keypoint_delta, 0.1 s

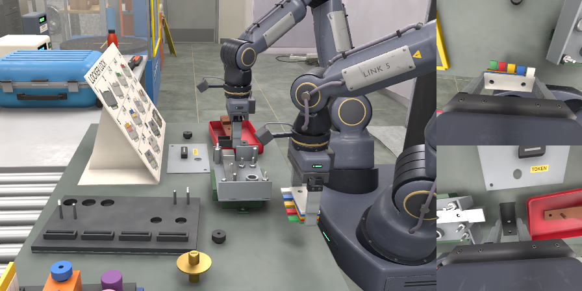R 53 436 1079, 0 100 0, -7 0 100, 31. L 168 428 740, 0 100 0, -9 0 100, 96. Base. Camera 505, 1 39 92, 100 -2 0

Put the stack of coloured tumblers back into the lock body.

R479469498498501530502500470 L484462518501500490499500509 B500500500
